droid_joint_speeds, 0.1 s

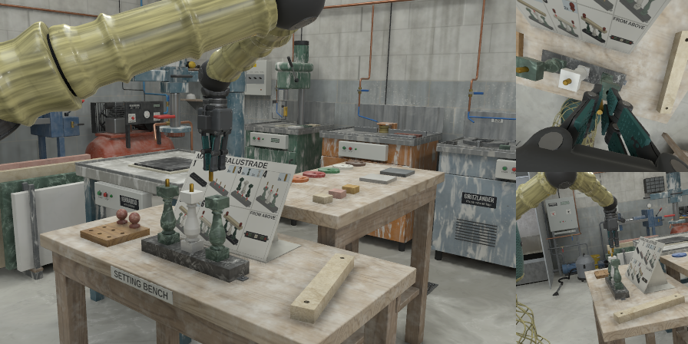R joints 118 42 59 108 -73 -73 64, 709 -168 1053, -1 1 -100, -10 -100 -1, 11. Torso joints 692. Base. Camera -280 -959 1271, 82 54 -19, 55 -83 1

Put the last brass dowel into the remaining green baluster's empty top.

[-0.07, 0.08, -0.08, 0.03, -0.11, 0.09, -0.04, 1.00, 0.000, 0.000, 0.000, 0.00]
